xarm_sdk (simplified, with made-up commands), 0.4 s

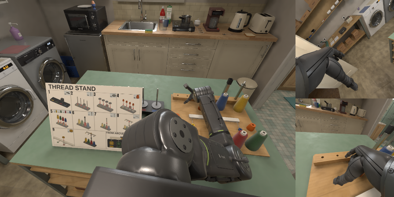R -71 -721 67, 38 -27 -88, -57 -82 0, 49, tips 13 -2 104, 13 81 105, 5 37 62, -8 34 55, -17 33 50. L 445 158 469, 0 0 -100, -100 0 0, 81, tips 13 10 103, 18 -89 104, 3 -90 105, -11 -90 102, -24 -88 86. Base. Head -80 42. Camera 65 -83 616, 13 -73 -67, -98 -17 0
right.set_servo_cartesian([-71.3, -720.5, 67.5, 179.7, -27.8, -34.3])
right.set_gripper_position(514)
right.move_thumb(13.1, -2.5, 104.2)
right.move_index(12.9, 80.7, 105.1)
right.move_middle(5.4, 36.9, 61.9)
right.move_ring(-8.2, 33.6, 55.2)
right.move_little(-17.5, 33.2, 50.1)
left.set_servo_cartesian([445.3, 158.2, 468.9, 180.0, 0.1, -89.9])
left.set_gripper_position(850)
left.move_thumb(12.7, 10.3, 103.3)
left.move_index(17.7, -89.0, 104.3)
left.move_middle(3.3, -89.5, 105.2)
left.move_ring(-10.5, -90.1, 102.1)
left.move_little(-23.7, -87.9, 85.7)
base.move(0.0, 0.0, 0.0)
head.move(-80.0, 42.1)

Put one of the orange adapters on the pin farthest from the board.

right.set_servo_cartesian([-140.5, -710.3, 62.6, 179.8, -27.9, -51.8])
right.set_gripper_position(518)
right.move_thumb(13.0, -2.4, 104.2)
right.move_index(12.6, 81.5, 105.1)
right.move_middle(5.4, 37.0, 62.0)
right.move_little(-17.2, 33.3, 50.3)
left.set_servo_cartesian([445.4, 158.0, 468.9, 180.0, 0.1, -89.9])
base.move(-0.2, 0.0, 0.0)
